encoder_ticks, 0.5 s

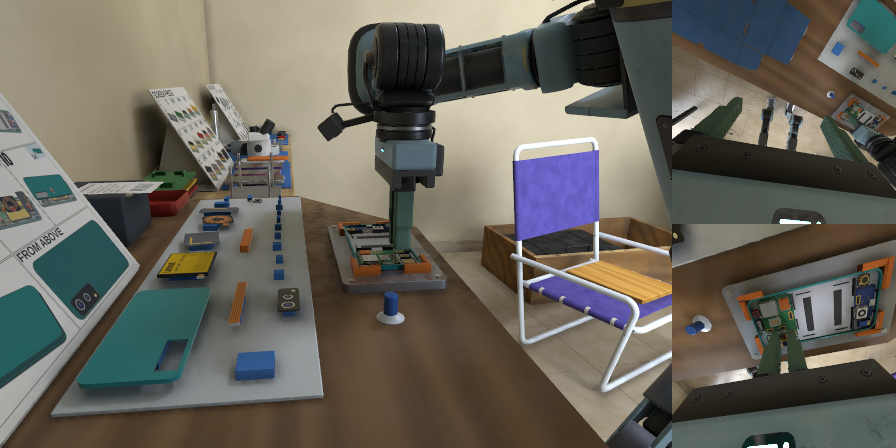R joints 103 55 -72 130 82 -98 87, 405 -228 39, 1 0 -100, -26 -97 0, 10. L joints 140 19 -74 86 -75 112 -108, 500 73 284, 0 0 -100, 0 -100 0, 110. Torso joints 320. Base. Camera 669 261 226, -33 -90 -30, -94 35 -1
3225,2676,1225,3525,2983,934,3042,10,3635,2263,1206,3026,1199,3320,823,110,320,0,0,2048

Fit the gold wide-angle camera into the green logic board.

3218,2677,1221,3523,2975,939,3039,8,3635,2263,1206,3026,1199,3320,823,110,320,0,0,2048
